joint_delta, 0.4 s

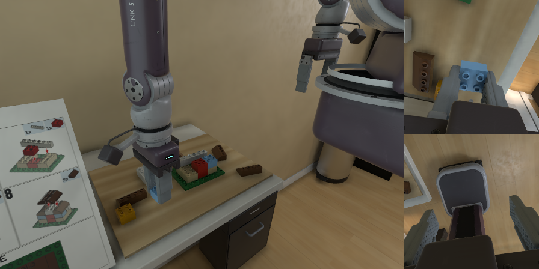R joints -15 15 18 127 0 20 15, 330 -114 229, 0 0 -100, 0 -100 0, 94. L joints 36 36 41 100 -5 3 -110, 308 370 67, 0 0 -100, -98 -20 0, 31. Torso joints 805. Base. Camera -39 471 379, 77 -45 -45, -50 -86 1

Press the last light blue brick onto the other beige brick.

R500500500500501500500500 L339475464523560541541482 B500500500
